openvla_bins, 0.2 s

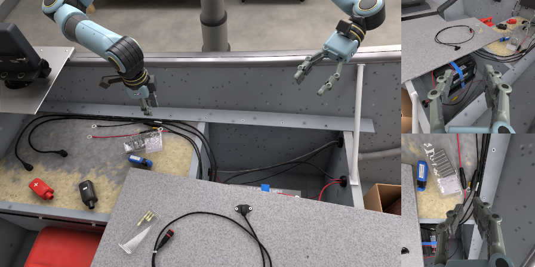R -156 -75 877, 10 49 87, 0 -87 49, 20. L 282 -125 741, -61 78 11, -66 -58 48, 56. Camera 792, -11 -55 -83

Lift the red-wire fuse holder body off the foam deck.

130 136 139 128 128 128 49 129 136 139 128 128 128 138
